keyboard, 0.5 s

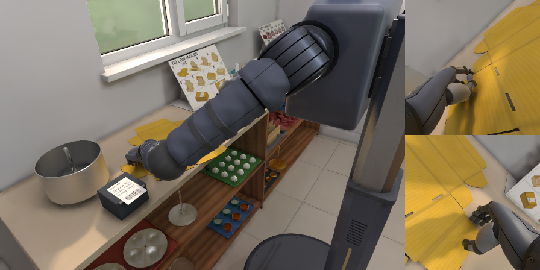R 8 634 1098, 12 99 -10, -75 15 64, 47, tips 15 16 124, 21 78 125, 4 78 125, -12 78 122, -27 80 109. L -302 659 858, -16 97 18, 65 25 -72, 0, tips 33 -78 95, 29 -109 122, 5 -40 64, -10 -37 59, -22 -37 54. Base. Camera 1433, -4 52 85, 100 8 0

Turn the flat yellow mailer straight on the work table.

R> d43 w10 L> d57 s27 e9
